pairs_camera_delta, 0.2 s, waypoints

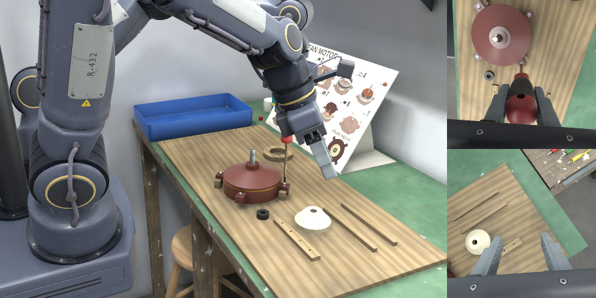R 175 24 789, 44 83 34, -8 41 -91, 52. L 144 -68 1028, 0 91 41, 89 -19 41, 33. Base. Camera 568, 0 -91 -41

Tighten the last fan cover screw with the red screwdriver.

R: position x=+0 y=-1 z=+0 rotation rx=-0.1 ry=+0.0 rz=+0.0 | L: position x=+0 y=+5 z=+2 rotation rx=+0.0 ry=+4.1 rz=+1.9 grip=-32 | base forward=+0 left=+0 turn_left=+0.1
